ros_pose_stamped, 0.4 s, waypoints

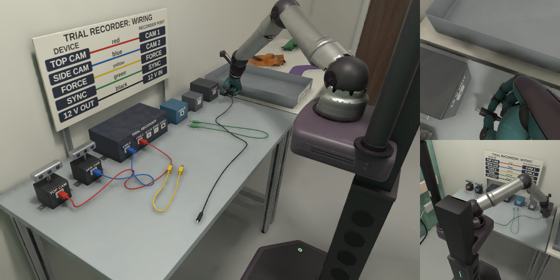R 641 -368 845, 40 38 -84, -4 -90 -43, 1, tips 18 34 107, 18 56 108, 7 45 63, -10 43 56, -22 42 51. Base. Camera -41 916 1502, 42 -73 -54, -85 -52 3
pose: {position: {x: 0.6406, y: -0.3680, z: 0.8446}, orientation: {x: -0.956, y: 0.063, z: -0.194, w: 0.210}}
gripper: {position: 0.0010}
thumb: {thumb_x: 0.0177, thumb_y: 0.0343, thumb_z: 0.1066}
index: {index_x: 0.0185, index_y: 0.0559, index_z: 0.1083}
middle: {middle_x: 0.0066, middle_y: 0.0446, middle_z: 0.0631}
ring: {ring_x: -0.0103, ring_y: 0.0430, ring_z: 0.0558}
little: {little_x: -0.0221, little_y: 0.0416, little_z: 0.0508}
base: {forward: 0.0000, left: 0.0000, turn_left: 0.000}

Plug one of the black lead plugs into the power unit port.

pose: {position: {x: 0.6557, y: -0.3867, z: 0.8343}, orientation: {x: -0.956, y: 0.066, z: -0.196, w: 0.208}}
gripper: {position: 0.0002}
thumb: {thumb_x: 0.0188, thumb_y: 0.0422, thumb_z: 0.1026}
index: {index_x: 0.0205, index_y: 0.0469, index_z: 0.1033}
ring: {ring_x: -0.0106, ring_y: 0.0425, ring_z: 0.0564}
little: {little_x: -0.0216, little_y: 0.0419, little_z: 0.0515}
base: {forward: 0.0002, left: 0.0004, turn_left: 0.000}
